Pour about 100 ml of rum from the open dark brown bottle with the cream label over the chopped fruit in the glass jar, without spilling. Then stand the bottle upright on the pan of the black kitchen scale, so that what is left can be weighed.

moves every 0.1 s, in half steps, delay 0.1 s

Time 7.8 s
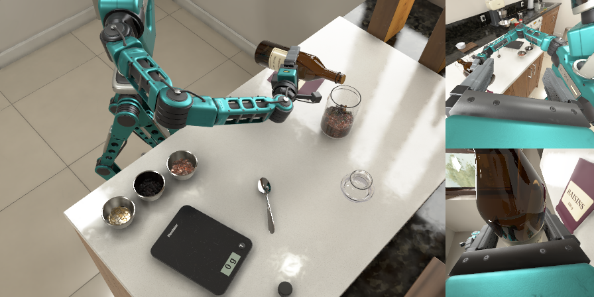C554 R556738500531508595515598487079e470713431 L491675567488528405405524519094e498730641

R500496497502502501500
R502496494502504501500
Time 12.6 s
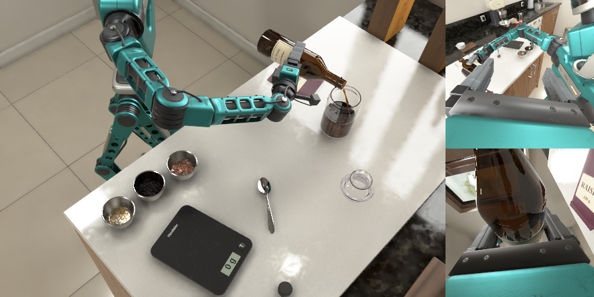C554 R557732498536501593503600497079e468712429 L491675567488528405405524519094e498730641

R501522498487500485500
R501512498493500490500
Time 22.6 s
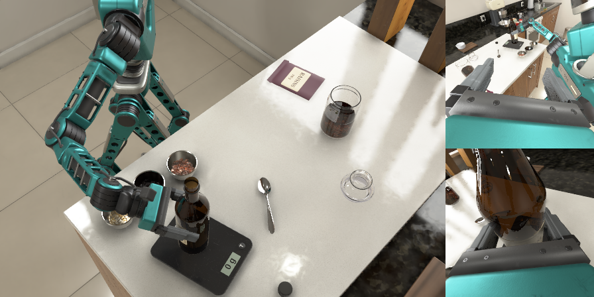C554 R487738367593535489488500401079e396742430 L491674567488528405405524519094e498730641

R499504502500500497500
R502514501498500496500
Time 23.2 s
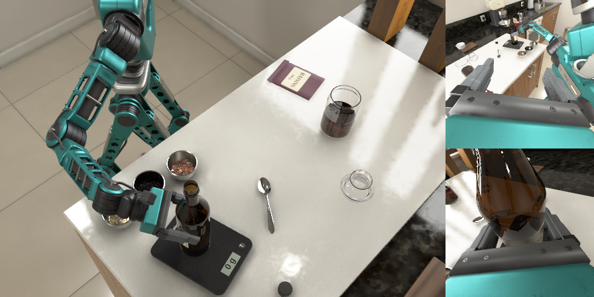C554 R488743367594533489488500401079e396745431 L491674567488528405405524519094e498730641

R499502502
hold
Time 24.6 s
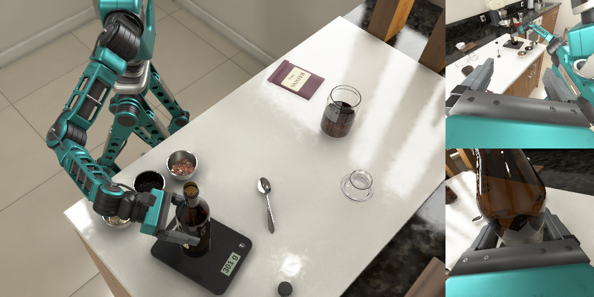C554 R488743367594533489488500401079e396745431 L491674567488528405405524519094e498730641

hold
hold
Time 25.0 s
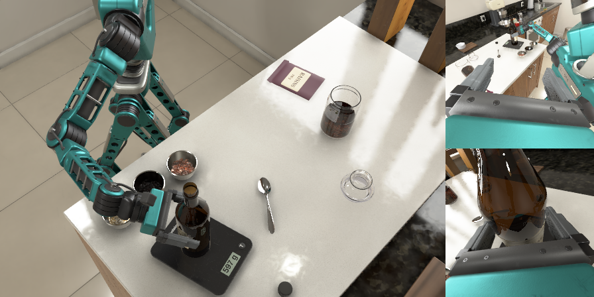C554 R488743367594532489488500401094e396745431 L491674567488528405405524519094e498730641

R455494506
R437486507
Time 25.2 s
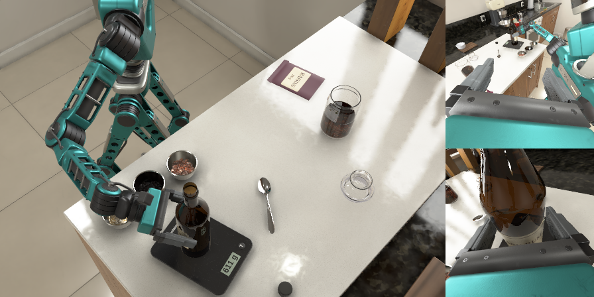C554 R485743367594532489488500401094e394746432 L491675567488528405405524519094e498730641

R421478510
R413468512e465502526
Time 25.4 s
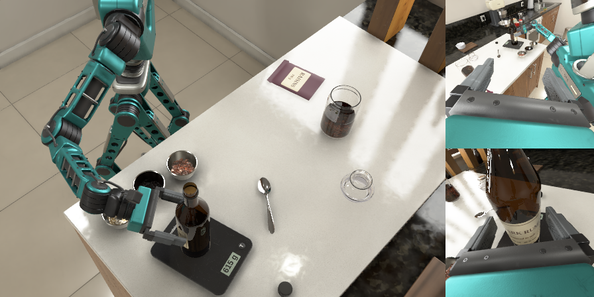C554 R478742368594532488488500401094e390746434 L491675567488528405405524519094e498730641

R414462510e471500521
R424462510
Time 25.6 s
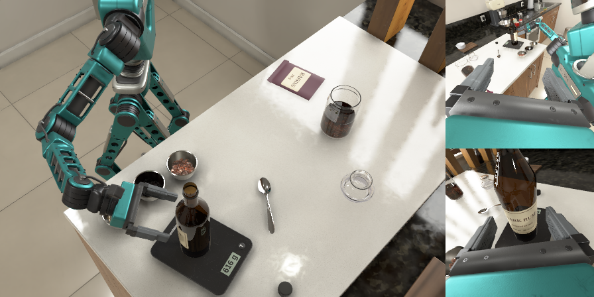C554 R469738369594532488488500401094e386746437 L491674567488528405405524519094e498730641

R442466506
R462474504
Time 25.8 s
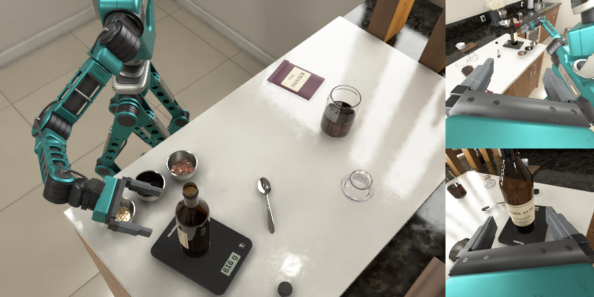C554 R460734370594532488488500401094e383745439 L491675567488528405405524519094e498730641

R480484503
R492494501
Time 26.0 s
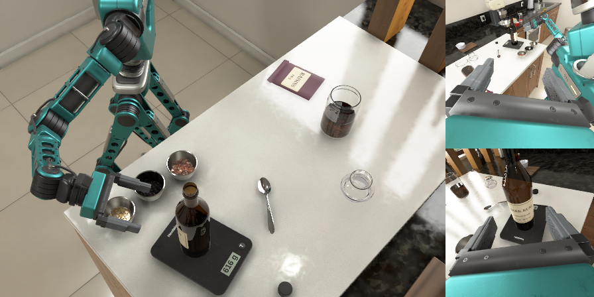C554 R455731371594533489488500401094e381744440 L491674567488528405405524519094e498730641

hold
hold
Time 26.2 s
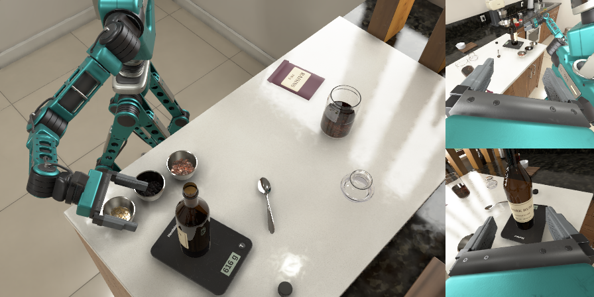C554 R454730371594532489488500401094e381744440 L491674567488528405405524519094e498730641

hold
hold
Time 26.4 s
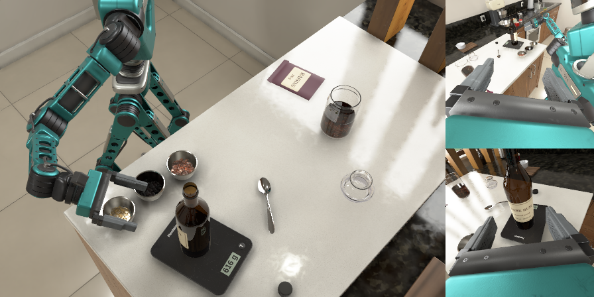C554 R454730371594532489488500401094e381744440 L491674567488528405405524519094e498730641

hold
R504502498
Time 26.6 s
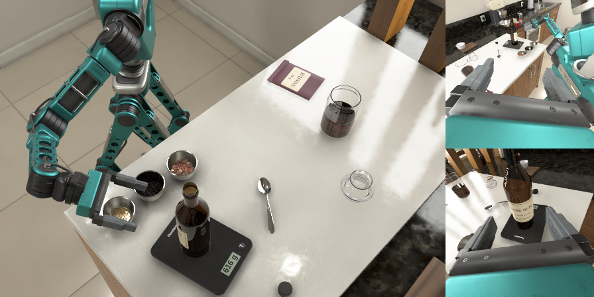C554 R454730371594532489488500401094e381744440 L491674567488528405405524519094e498730641

hold
hold
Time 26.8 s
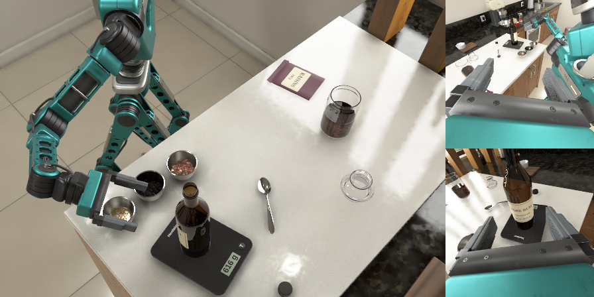C554 R454730371594532489488500401094e381744440 L491674567488528405405524519094e498730641

hold
hold
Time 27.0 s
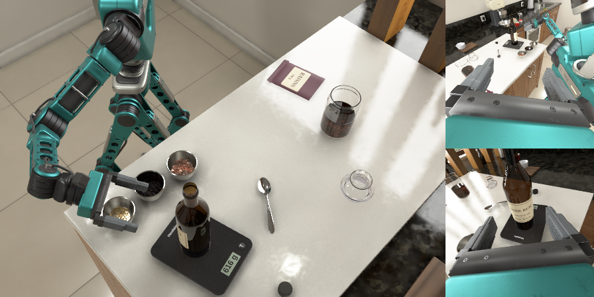C554 R455730371594533489488500401094e381744440 L491674567488528405405524519094e498730641

hold
hold
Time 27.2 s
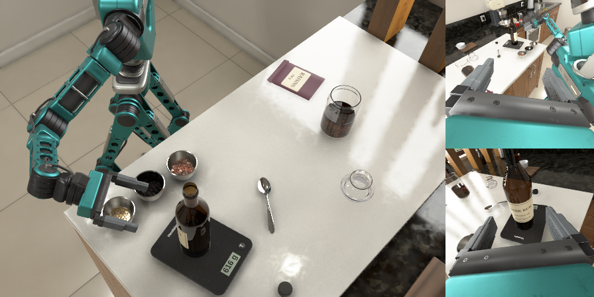C554 R455730371594532489488500401094e381744440 L491674567488528405405524519094e498730641

hold
hold
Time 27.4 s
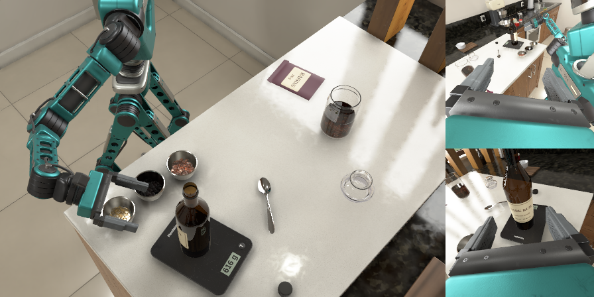C554 R455730371594532489488500401094e381744440 L491674567488528405405524519094e498730641

hold
hold
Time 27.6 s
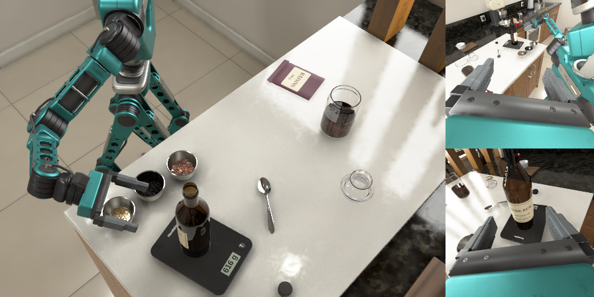C554 R455730371594532489488500401094e381744440 L491674567488528405405524519094e498730641

hold
hold
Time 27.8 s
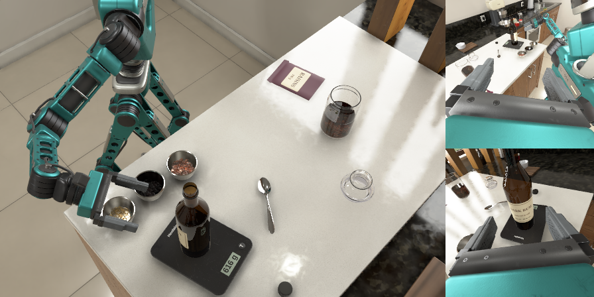C554 R455730371594532489488500401094e381744440 L491674567488528405405524519094e498730641

hold
hold
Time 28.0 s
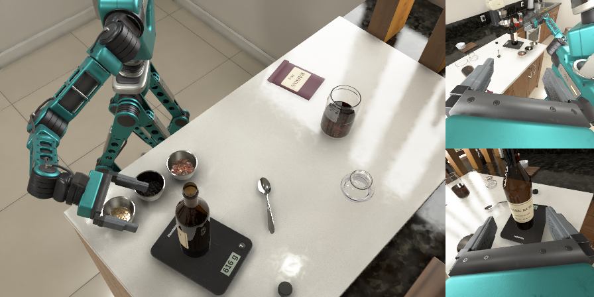C554 R455730371594532489488500401094e381744440 L491674567488528405405524519094e498730641

hold
hold
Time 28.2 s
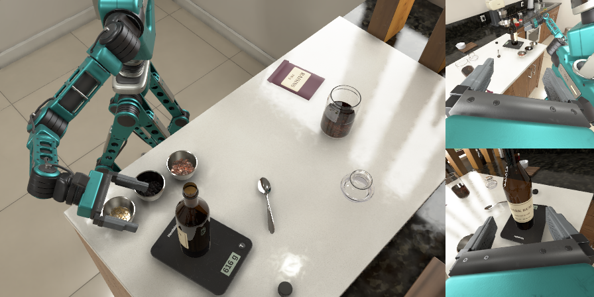C554 R455730371594532489488500401094e381744440 L491674567488528405405524519094e498730641

done
